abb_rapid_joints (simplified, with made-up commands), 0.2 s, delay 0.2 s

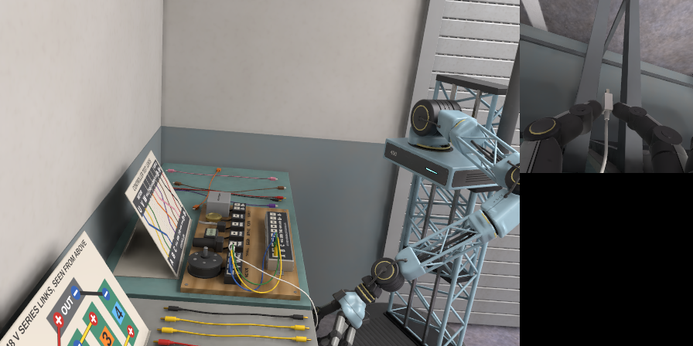R joints -85 96 -50 102 -19 -12 21, 682 339 711, 72 -14 -68, 12 99 -7, 12, tips 0 -18 176, 30 125 157, 0 18 178, -30 125 157. Torso joints 626. Base. Camera 1379 1370 1612, -40 -86 -32, -91 40 8
MoveAbsJ [-84.8,95.9,-50.4,101.6,-18.8,-12.2,21.2], v10, fine, tool0;
g_MoveTo 12.5;
Set_thumb [0.0,-18.1,175.9];
Set_index [30.3,124.6,157.1];
Set_middle [0.0,17.7,177.7];
Set_ring [-30.3,124.9,156.6];
Set_torso [625.7];
Set_base [0.0,0.0,0.0];

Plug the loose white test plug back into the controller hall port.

MoveAbsJ [-86.1,94.4,-50.4,103.6,-18.8,-12.2,20.9], v100, fine, tool0;
g_MoveTo 0.0;
Set_thumb [0.0,-8.4,172.2];
Set_index [30.3,122.1,159.6];
Set_middle [0.0,3.3,172.2];
Set_ring [-30.3,120.9,160.1];
